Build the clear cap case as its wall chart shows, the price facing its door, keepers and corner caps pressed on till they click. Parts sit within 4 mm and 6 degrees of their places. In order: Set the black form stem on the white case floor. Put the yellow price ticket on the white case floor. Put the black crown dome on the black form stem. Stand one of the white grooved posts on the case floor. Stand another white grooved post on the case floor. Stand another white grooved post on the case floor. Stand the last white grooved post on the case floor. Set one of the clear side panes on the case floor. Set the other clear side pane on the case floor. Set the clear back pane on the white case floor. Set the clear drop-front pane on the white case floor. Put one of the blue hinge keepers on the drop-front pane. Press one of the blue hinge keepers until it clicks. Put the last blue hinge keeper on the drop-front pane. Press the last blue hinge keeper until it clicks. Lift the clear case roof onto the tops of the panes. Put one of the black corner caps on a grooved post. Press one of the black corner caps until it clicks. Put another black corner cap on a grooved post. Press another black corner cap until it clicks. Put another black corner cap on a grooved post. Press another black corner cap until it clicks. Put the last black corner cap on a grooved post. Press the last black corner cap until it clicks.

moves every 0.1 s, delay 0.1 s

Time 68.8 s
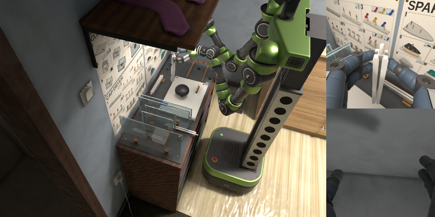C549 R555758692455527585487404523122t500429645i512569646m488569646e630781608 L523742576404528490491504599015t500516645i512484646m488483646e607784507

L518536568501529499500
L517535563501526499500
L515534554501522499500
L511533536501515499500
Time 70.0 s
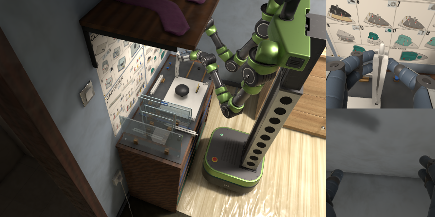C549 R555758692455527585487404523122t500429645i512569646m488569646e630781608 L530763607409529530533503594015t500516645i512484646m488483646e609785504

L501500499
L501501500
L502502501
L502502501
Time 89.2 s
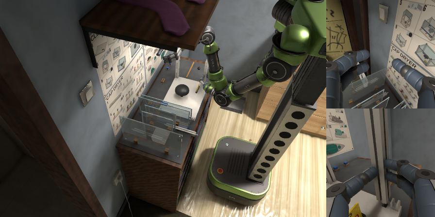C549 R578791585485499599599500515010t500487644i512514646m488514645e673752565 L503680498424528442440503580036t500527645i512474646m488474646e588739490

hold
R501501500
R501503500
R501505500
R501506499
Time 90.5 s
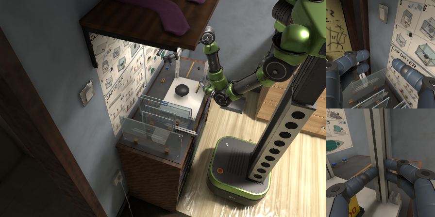C549 R578796585485499599599500515010t500487644i512514646m488514645e671752564 L503680498424528442440503580036t500527645i512474646m488474646e588739490

hold
R501500500
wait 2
Rt500513494i500489496m500489496
Rt500503498i500497498m500497498
Rt500491501i500507500m500507500
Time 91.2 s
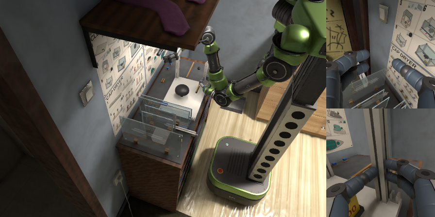C549 R578797585485499599599500515010t500487644i512514646m488514646e670753563 L503680498424528442440503580036t500527645i512474646m488474646e588739490

Rt500486502i500512501m500512501
Rt500485502i500513501m500513501
Rt500491501i500508501m500508501
hold
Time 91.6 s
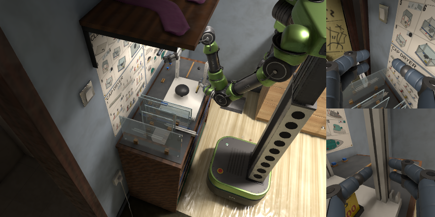C549 R578797585485499599599500515030t500476645i512523646m488523646e670753563 L503680498424528442440503580036t500527645i512474646m488474646e588739490

hold
R501499496
R502499489
R503500480
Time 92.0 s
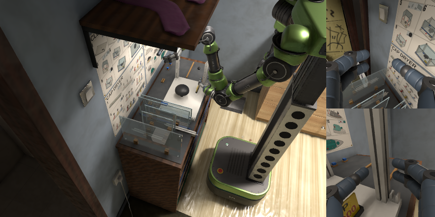C549 R578797584485499599599500515037t500472645i512526646m488526646e670753563 L503680498424528442440503580036t500527645i512474646m488474646e588739490

R505500472t500501500
R505500469
R505499471
R504499478
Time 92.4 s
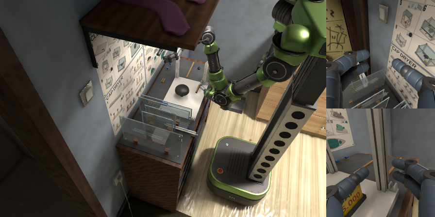C549 R579797577485499599599500515036t500473645i512526646m488526646e668753563 L503680498424528442440503580036t500527645i512474646m488474646e588739490

R503499487
hold
hold
hold
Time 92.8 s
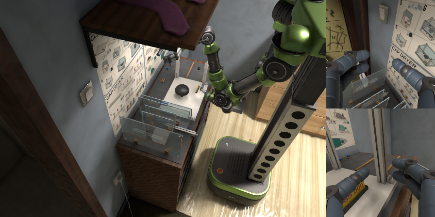C549 R580797571485499599599500515036t500473645i512526646m488526646e666753561 L503680498424528442440503580036t500527645i512474646m488474646e588739490

hold
R495496501496505507500
R489491502492509513500
R482486504487515521500
R478482506485518526500
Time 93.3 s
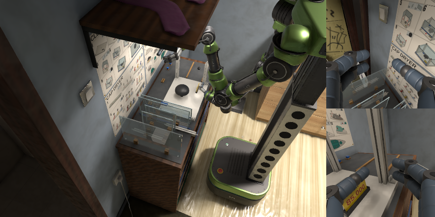C549 R578796572489502599599506510036t500473645i512526646m488526646e664753560 L503680498424528442440503580036t500527645i512474646m488474646e588739490

R476480508483520530500
R476480509483520531500
R477480511484520532500
R478480514485521532500
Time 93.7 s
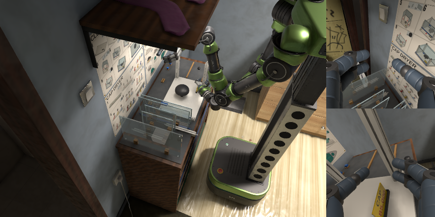C549 R571791574507521597592537485036t500473645i512526646m488526646e653752555 L503680498424528442440503580036t500527645i512474646m488474646e588739490

R478480517485521532500
R479480520485521532500
R481481523485521532500
R483481526486521532500
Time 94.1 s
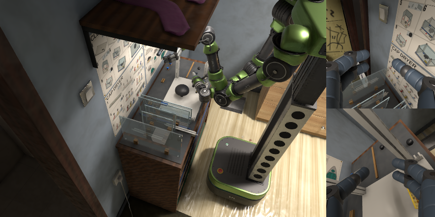C549 R563785579518544588566561456036t500473645i512526646m488526646e643750552 L503680498424528442440503580036t500527645i512474646m488474646e588739490

R485481529486521532500
R487481531487522531500
R488481533487522531500
R489482535487522531500
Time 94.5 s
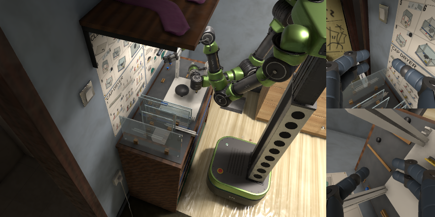C549 R557779589518567572522569431036t500473645i512526646m488526646e635747555 L503680498424528442440503580036t500527645i512474646m488474646e588739490

R490483536488522532500
R492484537488522532500
R493485537489522533500
R494485537489521533500
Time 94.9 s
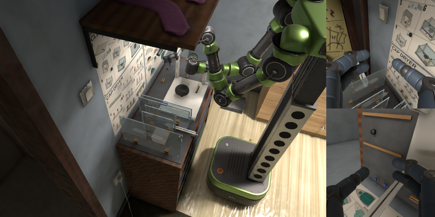C549 R553774600508580559484559421036t500473645i512526646m488526646e632746559 L503680498424528442440503580036t500527645i512474646m488474646e588739490

R495487536489521533500
R496488536489521533500
R498489536490521534500
R499490535490521534500
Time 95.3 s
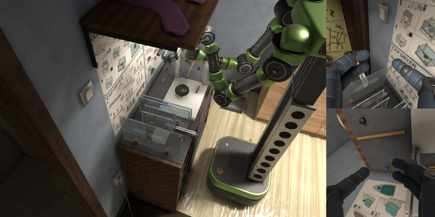C549 R550770612489587547445534423036t500473645i512526646m488526646e631746564 L503680498424528442440503580036t500527645i512474646m488474646e588739490

R500492534490520534500
R500492534490520534500
R501493534490520534500
R502493534490521534500
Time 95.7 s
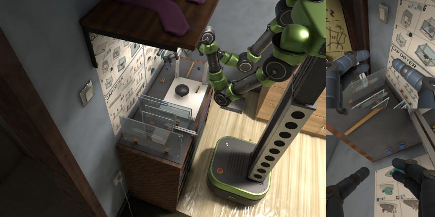C549 R549767624465584542422498438036t500473645i512526646m488526646e635747569 L503680498424528442440503580036t500527645i512474646m488474646e588739490

R502493533490521534500
R502493533490521534500
R502492532490521534500
R501492532490521534500
